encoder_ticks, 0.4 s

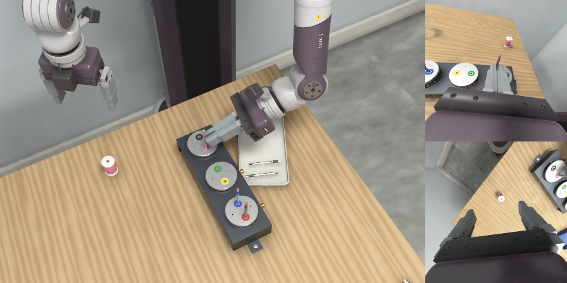R joints 24 9 39 104 1 28 2, 359 -321 213, 0 0 -100, 44 90 0, 94. L joints -13 48 64 48 -84 -61 -157, 440 -101 95, 4 -90 -43, -100 -5 1, 4. Torso joints 798. Camera 1004 -222 983, -53 11 -84, 27 96 -4
2321,2151,2488,3230,2054,2369,2069,94,1895,2599,2772,2589,1088,1359,259,4,798

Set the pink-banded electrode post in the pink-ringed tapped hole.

2321,2151,2488,3231,2054,2369,2069,94,1891,2594,2805,2586,1159,1340,219,19,798
